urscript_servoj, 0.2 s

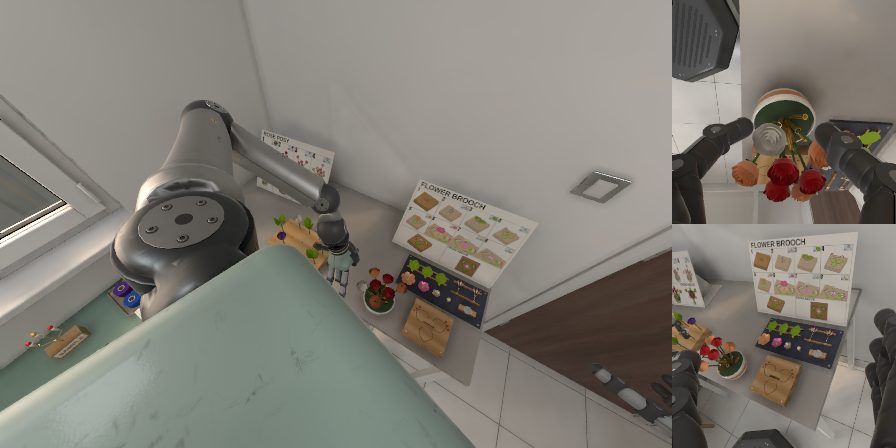R joints -10 49 26 131 -67 4 168, 473 -236 442, 55 71 -44, 68 -69 -24, 126, tips 0 -75 145, 23 74 147, 0 74 147, -23 74 147. L joints 80 73 -119 129 -44 -26 -28, 351 279 187, 16 -17 -97, 93 35 10, 47, tips 0 33 144, 23 -101 131, 0 -31 147, -23 -98 133. Torso joints 925. Base. Head 49 52. Camera 101 57 865, 40 47 -79, 76 -65 0
servoj([-0.1796, 0.8499, 0.4546, 2.2881, -1.1711, 0.0726, 2.9369]) # right
rq_move(0) # right
set_thumb([0.000, -0.075, 0.145]) # right
set_index([0.023, 0.074, 0.147]) # right
set_middle([0.000, 0.074, 0.147]) # right
set_ring([-0.023, 0.074, 0.147]) # right
servoj([1.3900, 1.2824, -2.0776, 2.2512, -0.7735, -0.4486, -0.4841]) # left
rq_move(161) # left
set_thumb([0.000, 0.033, 0.144]) # left
set_index([0.023, -0.101, 0.131]) # left
set_middle([0.000, -0.031, 0.147]) # left
set_ring([-0.023, -0.098, 0.133]) # left
set_torso([0.925])
set_base([0.000, 0.000, 0.0000])
set_head([0.8573, 0.9082])

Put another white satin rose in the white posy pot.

servoj([-0.1773, 0.8508, 0.4517, 2.2858, -1.1706, 0.0715, 2.9363]) # right
servoj([1.4562, 1.2958, -2.0975, 2.2176, -0.8967, -0.4401, -0.7438]) # left
rq_move(160) # left
set_thumb([0.000, 0.034, 0.144]) # left
set_index([0.023, -0.103, 0.129]) # left
set_middle([0.000, -0.032, 0.146]) # left
set_ring([-0.023, -0.104, 0.127]) # left
set_base([0.000, 0.000, -0.0001])
set_head([0.8547, 0.9060])
